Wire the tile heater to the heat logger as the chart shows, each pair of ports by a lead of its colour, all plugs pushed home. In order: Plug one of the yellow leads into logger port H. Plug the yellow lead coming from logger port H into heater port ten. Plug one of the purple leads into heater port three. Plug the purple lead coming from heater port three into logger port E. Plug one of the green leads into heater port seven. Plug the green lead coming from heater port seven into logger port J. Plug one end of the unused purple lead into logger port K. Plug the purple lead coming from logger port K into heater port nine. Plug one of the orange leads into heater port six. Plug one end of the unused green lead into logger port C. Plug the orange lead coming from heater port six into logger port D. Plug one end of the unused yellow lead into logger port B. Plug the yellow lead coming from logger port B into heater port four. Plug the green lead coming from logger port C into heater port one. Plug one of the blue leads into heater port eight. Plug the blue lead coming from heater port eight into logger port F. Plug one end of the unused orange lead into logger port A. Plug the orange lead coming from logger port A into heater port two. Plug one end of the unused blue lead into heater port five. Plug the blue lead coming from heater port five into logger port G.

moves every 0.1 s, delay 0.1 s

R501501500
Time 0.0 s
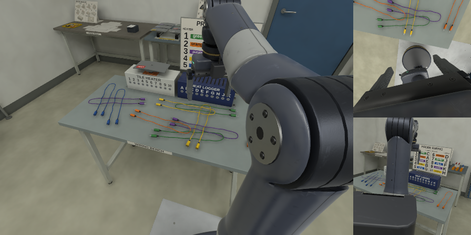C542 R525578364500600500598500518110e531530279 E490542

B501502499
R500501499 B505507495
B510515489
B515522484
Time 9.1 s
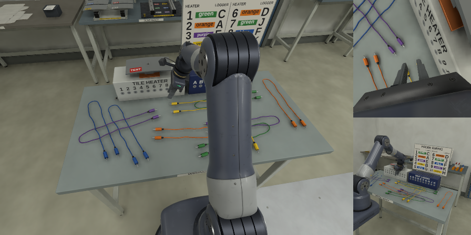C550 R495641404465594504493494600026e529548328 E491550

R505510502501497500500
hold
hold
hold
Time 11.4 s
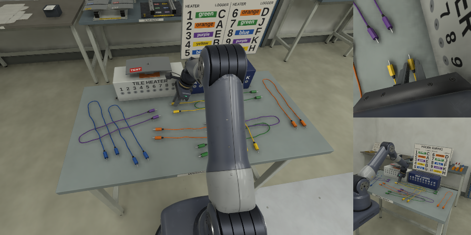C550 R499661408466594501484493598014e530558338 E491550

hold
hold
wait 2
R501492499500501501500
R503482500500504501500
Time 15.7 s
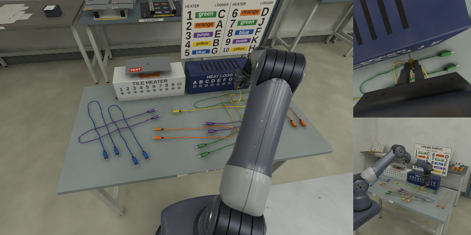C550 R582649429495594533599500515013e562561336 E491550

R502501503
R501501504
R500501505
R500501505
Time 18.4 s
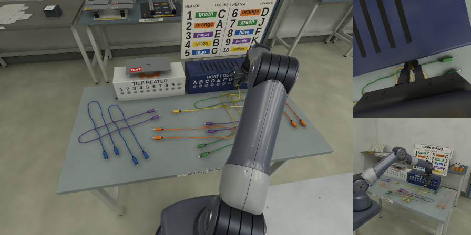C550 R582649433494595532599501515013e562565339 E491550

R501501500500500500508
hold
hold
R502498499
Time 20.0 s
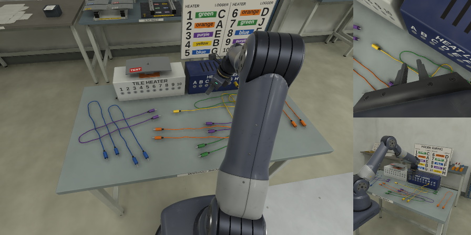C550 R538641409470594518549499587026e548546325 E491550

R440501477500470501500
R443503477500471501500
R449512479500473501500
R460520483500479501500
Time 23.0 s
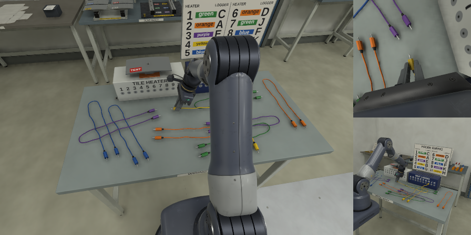C550 R502654396466594497492500600013e532549329 E491550

R503479511500529500500
R503486513500530500500
R504489514500531500500
R505493513500531500500
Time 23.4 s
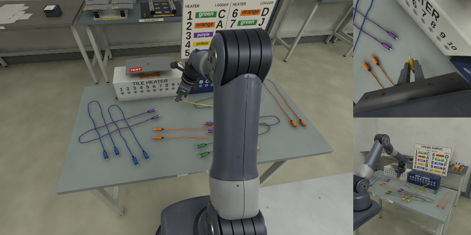C550 R503644401468594511534500594013e532544323 E491550

R505495513501530500500
R505497513501530500500
R505498513500531500500
R505499513500531500500
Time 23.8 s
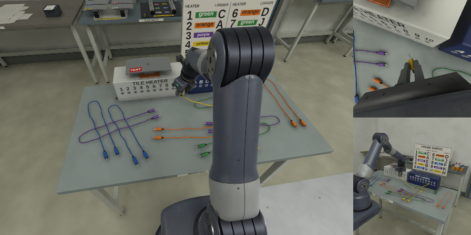C550 R505641407476594525573500569013e531542320 E491550

R506502513500530500500
R505510513500529500500
R505517513500526500500
R503519510500516500500
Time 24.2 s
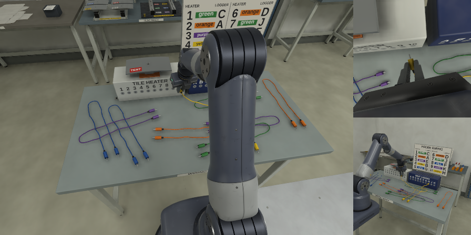C550 R506641412488594532594500535013e528544322 E491550

R502516505
R501509501
R501503499
hold
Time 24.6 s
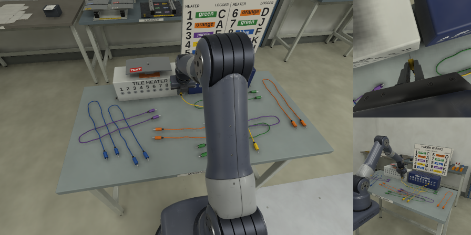C550 R507649416494594534599500516013e527547326 E491550

hold
R502500500
R502500502
R501501504500501500500
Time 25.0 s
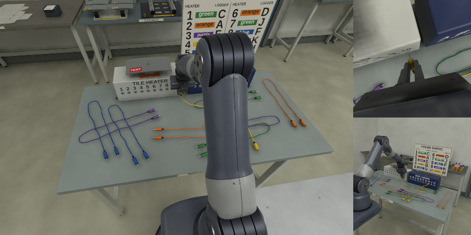C550 R507649416494594534599500516013e527547326 E491550

R500501504
R500500504
R501500504
R501501504
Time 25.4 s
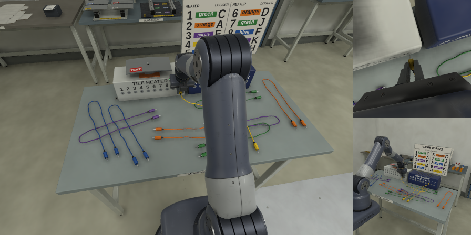C550 R506649418495594534599500515013e526548328 E491550

R501500504
R501500505
R500501506
R500501506
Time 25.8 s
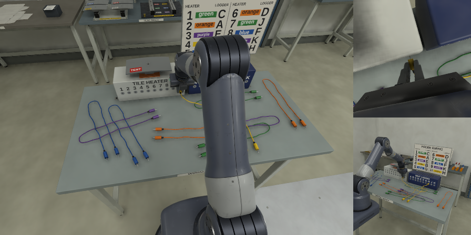C550 R506649420495594533599500515013e526549329 E491550

R500501506
R500501507
R500501508
R500501508
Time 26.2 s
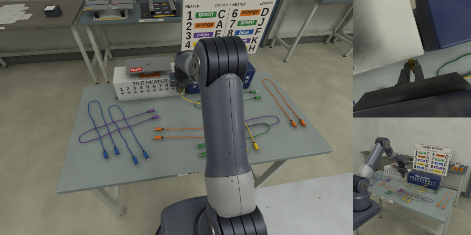C550 R506649421495594533599500515013e526550331 E491550

R501501507
R501501506
R501501507
R500500508
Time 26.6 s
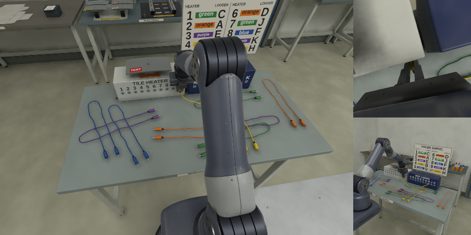C550 R506649422495594532599500515013e526551331 E491550

R500500509
R500500510
R500500511
R500500512504500501500
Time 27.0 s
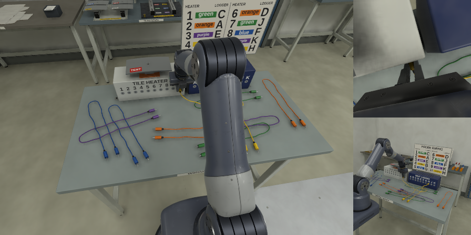C550 R506649422495595531599500515013e526552332 E491550

R501501501500500500500
hold
hold
hold
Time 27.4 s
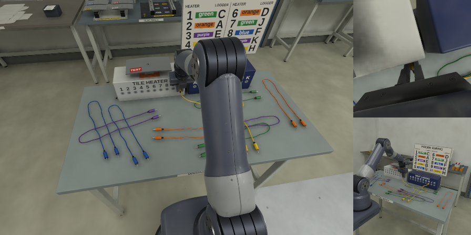C550 R506649421495595530599500515013e526552331 E491550

hold
hold
R501500500500500500500
hold
hold
hold
R501500499
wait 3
R501500499500500500510
R501500499500500500508
hold
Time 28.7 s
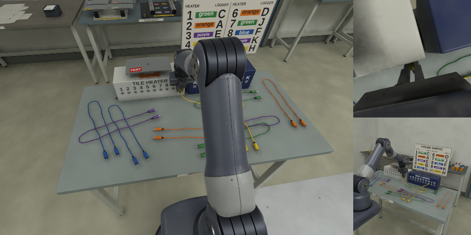C550 R506649421496595530599500515015e526551331 E491550

hold
R502500499
R502494499501500501500
R502488496501501501500
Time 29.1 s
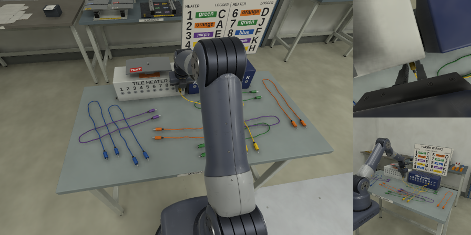C550 R506648421496595531599500515021e526551331 E491550

R502483485500508500500
R500481474500516500505
R490488474501523500500
R478497478501528500500
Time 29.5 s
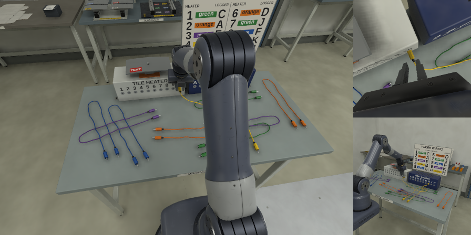C550 R505641414500595532600500498025e526545324 E491550

R471501482501530499500
R469501483501532499500
R468501484501532500500
R468501484501532500500
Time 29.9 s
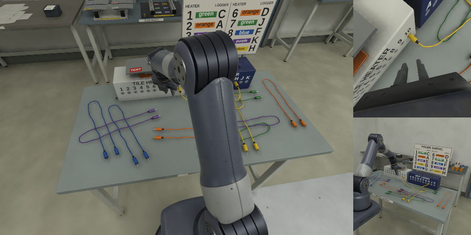C550 R492641406516594530589500454026e517544320 E491550

R468501484501531500500
R468504484500531500500
R471512484500529500500
R476521486501524500500
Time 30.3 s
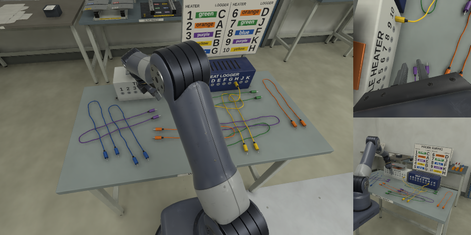C550 R477642399528594520558500418026e506550322 E491550

R486522492501515500500
R495518497500507500500
R500510498
hold
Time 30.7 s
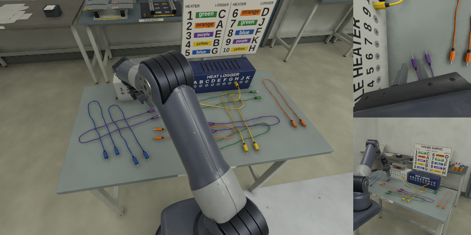C550 R472651396532594514540500408026e499557325 E491550

R501500499
hold
R501501500
R501505499
R501511498
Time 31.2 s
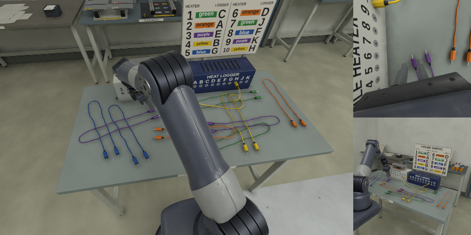C550 R471651396532594514541500409026e499557325 E491550

R500517497500500501500
R499521498
R500518498
R501512499
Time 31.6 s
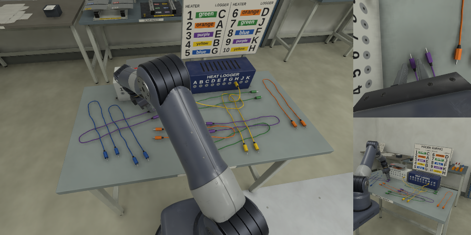C550 R471659395531594514540500409026e498559327 E491550

R502506499
hold
hold
R501500499500500500474
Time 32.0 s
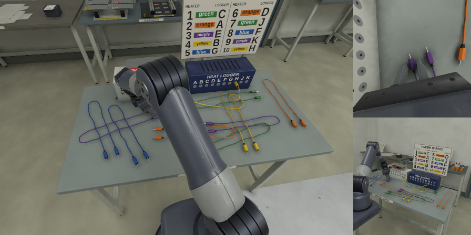C550 R471661395531594514541500409026e497561327 E491550

hold
hold
hold
hold
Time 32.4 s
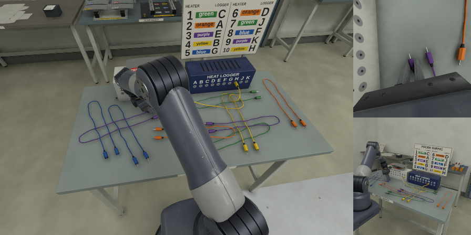C550 R471661395531594514540500409013e497561327 E491550

hold
R501493500500499501500
R501485500500497501500
R498473502500489500500
R494466504500481500500
R490468506500475500500
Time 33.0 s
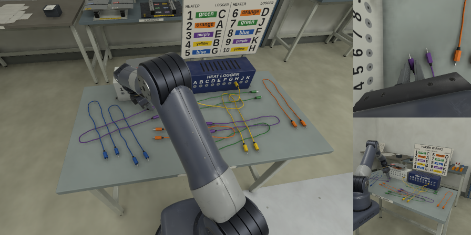C550 R471656396530594515544500410013e499557325 E491550

R487477507500472500500
R485485508500470500500
R485490508500469500500
R485493508500469500500
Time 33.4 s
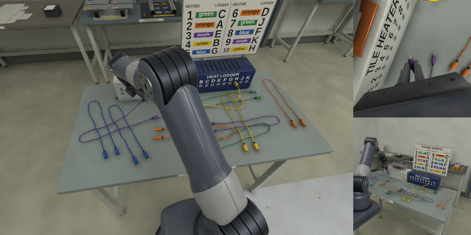C550 R464643399521594527579500439013e501552321 E491550

R485495507500470500500
R485497507500470501500
R484501508499470501500
R485509509500472500500
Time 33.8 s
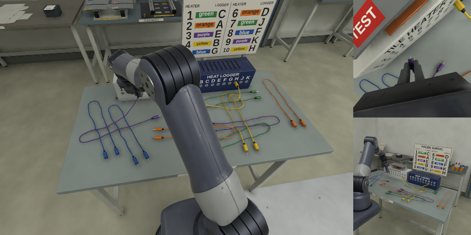C550 R457640403506594534598500481013e502551320 E491550

R487518509500476500500
R493520507500485500500
R499517504
R501509501
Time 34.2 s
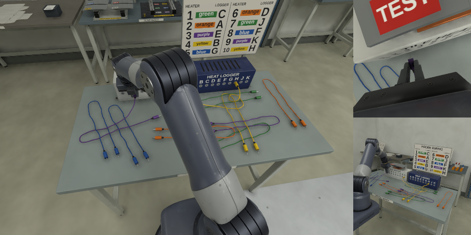C550 R451647407495594533599500515013e500555324 E491550

hold
hold
hold
hold
R502500499498500500500
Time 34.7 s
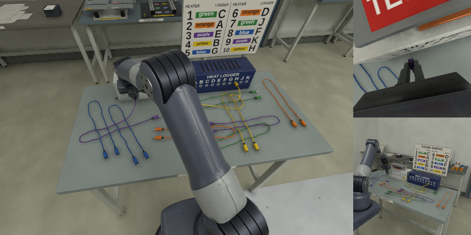C550 R451649407495594534599500516013e500556325 E491550

R502499500496499500500
hold
R502500499499500500500
hold
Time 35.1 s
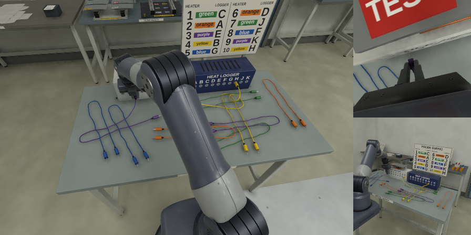C550 R451649408495595530599500516013e500557326 E491550

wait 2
R501500501
R501500503
R501500504
R501501504
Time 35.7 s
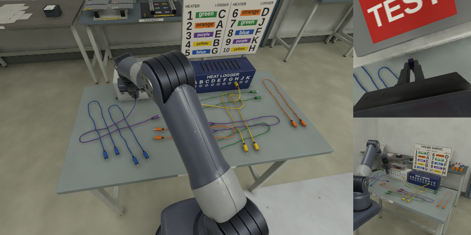C550 R451648409495595530599500516013e500557326 E491550

R501501504
R501500505
R500500506
R500500507
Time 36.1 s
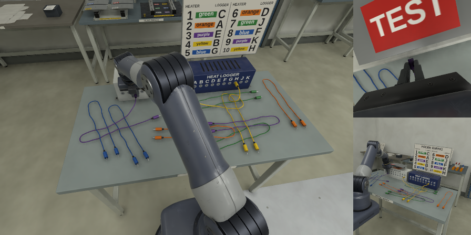C550 R451649411495596529599500516013e500559328 E491550

R500500506
R500500507
R500500508
R500500508
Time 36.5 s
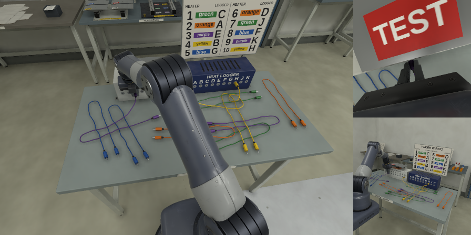C550 R451649412496596528599500516013e499560329 E491550

R500500506
R500500507
hold
R500500508
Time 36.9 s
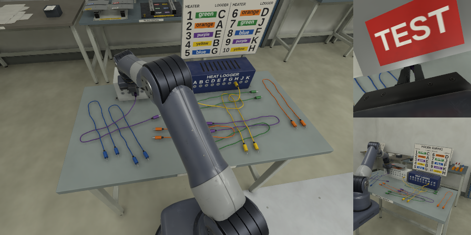C550 R451649413496596528599500516013e499561330 E491550

R500500509
R500500510
R501501500500500500500
R501501501502500501500
hold
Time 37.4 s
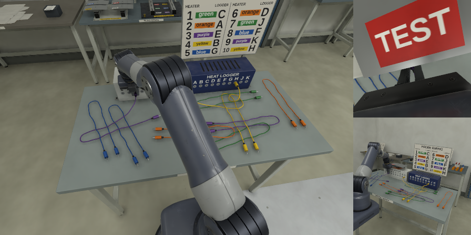C550 R451649412496596527599499516013e499562330 E491550

hold
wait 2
R501500499500500500500
hold
hold
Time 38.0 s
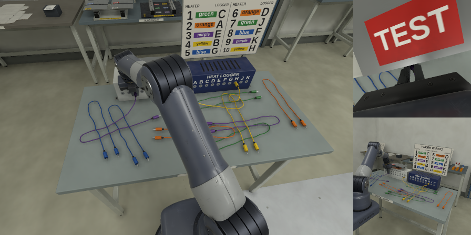C550 R451649412496596528599500516013e499561329 E491550

hold
R501500499500500500510
R501500499500500500508
hold
R502501499
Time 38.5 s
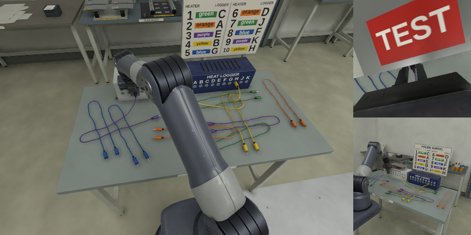C550 R451649412496596528599499516021e499561329 E491550

hold
R502496499501500501500
R502489498
R504483490501505501500
R507480478501512500504
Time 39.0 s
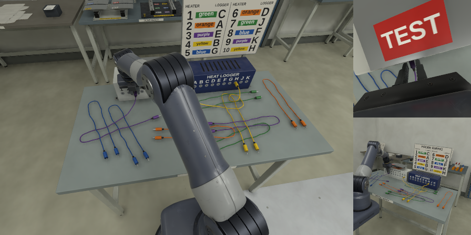C550 R451646411495596529599500515021e500559328 E491550

R513484473501519500500
R519494475501525500500
R523500479501529500500
R524501481501531499500
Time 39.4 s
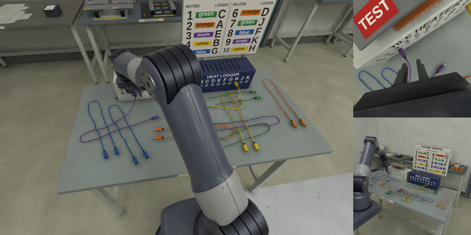C550 R457640401505595531598501483025e502551320 E491550

R524501482501531499500
R524501482502531499500
R524501482501530499500
R524503481501531499500
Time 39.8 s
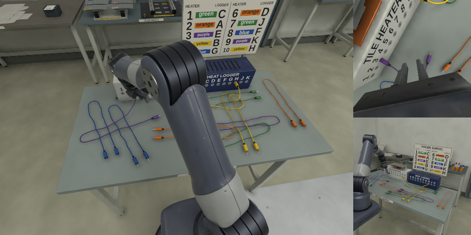C550 R467641393520594527580500440025e503547316 E491550

R523509483501529499500
R520518484501526499500
R515522488500519499500
R508519494500510500500
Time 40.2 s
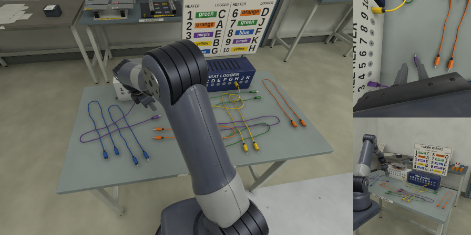C550 R476646386531594518548501413025e504547316 E491550

R503513497500504500500
hold
hold
hold
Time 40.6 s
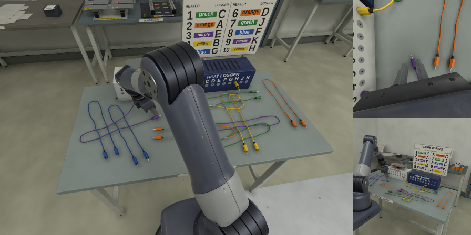C550 R477650385532593516543501410025e503549318 E491550

R501501500
R501506499
R501511499499499501500
R501518499
R501522499499499501500
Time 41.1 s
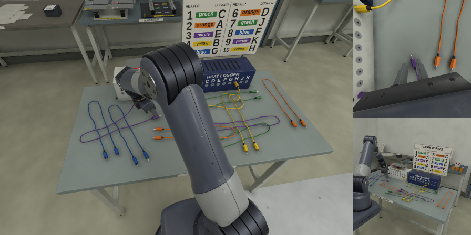C550 R477652385531594516544500410025e502549319 E491550

R501519499
R501513499
R501507499
hold
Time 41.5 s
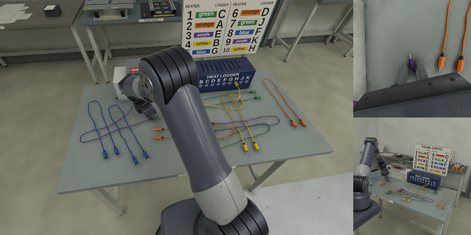C550 R477660385531594515544500410025e501553321 E491550

hold
R502500499500500500475
hold
hold
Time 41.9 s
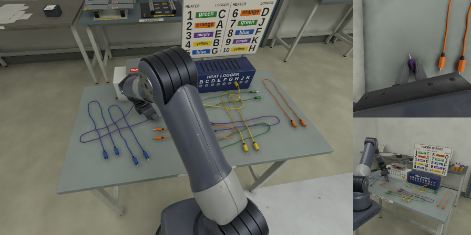C550 R477661385531594515544500410016e500553322 E491550

hold
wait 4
R501493500500499500500
R502483500500497500500
R509470503500493501500
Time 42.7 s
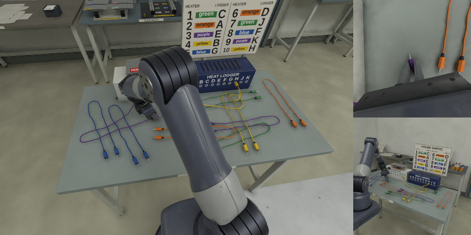C550 R477660385531594515545499411013e501552321 E491550

R518463508500488501500
R534468515500483500500
R547480521500479500500
R554490524500478500500
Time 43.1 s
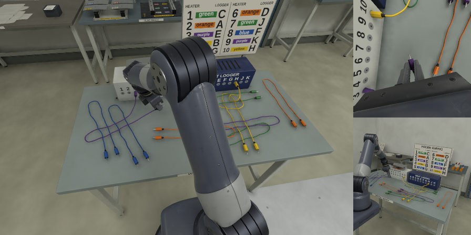C550 R485646389527594520560500420013e509544316 E491550

R555495525500477500500
R556497525500477500500
R555497525500477500500
R555497524500477499500
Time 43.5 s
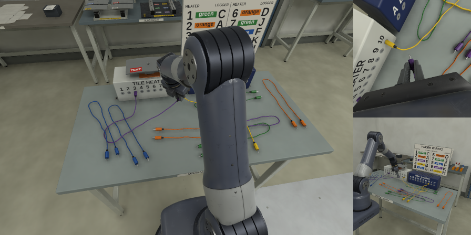C550 R508642400518594528584500445013e523540316 E491550

R556496524500477500500
R556496525500477500500
R555496525500476500500
R555496525501476500500
